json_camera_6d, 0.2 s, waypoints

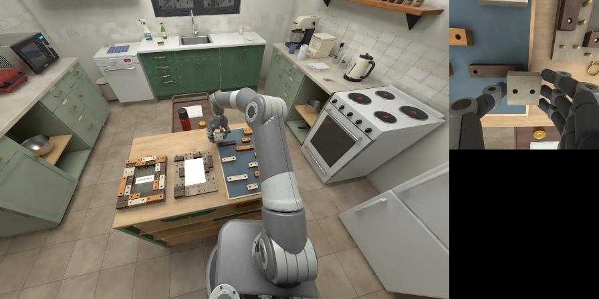R -42 -86 1007, -4 63 78, -98 12 -14, 54, tips 0 -40 176, 30 37 178, 0 37 178, -30 37 178. Base. Camera 815, 0 -63 -78
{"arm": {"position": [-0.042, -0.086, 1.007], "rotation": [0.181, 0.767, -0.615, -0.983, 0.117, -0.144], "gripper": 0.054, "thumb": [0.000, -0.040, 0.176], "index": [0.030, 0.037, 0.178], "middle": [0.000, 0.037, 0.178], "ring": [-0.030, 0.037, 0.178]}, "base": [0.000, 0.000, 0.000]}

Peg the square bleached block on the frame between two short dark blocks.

{"arm": {"position": [-0.086, -0.061, 0.986], "rotation": [0.182, 0.764, -0.619, -0.982, 0.116, -0.146], "gripper": 0.039, "thumb": [0.000, -0.032, 0.174], "index": [0.030, 0.033, 0.177], "middle": [0.000, 0.033, 0.177], "ring": [-0.030, 0.033, 0.177]}, "base": [0.000, 0.000, 0.000]}
